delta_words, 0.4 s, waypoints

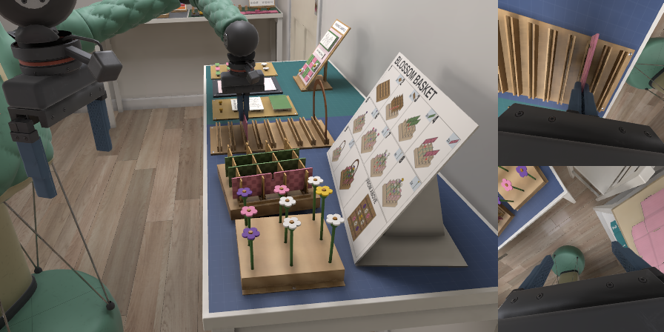R -224 249 470, 0 100 0, -26 0 -97, 110. L -27 444 1088, 0 100 0, -99 0 -12, 2. Camera 516, -1 48 87, 100 3 0

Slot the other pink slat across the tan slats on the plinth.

R down 1 near 1 tipaway 0 L right 11 up 45 near 60 ccw 27 close 2
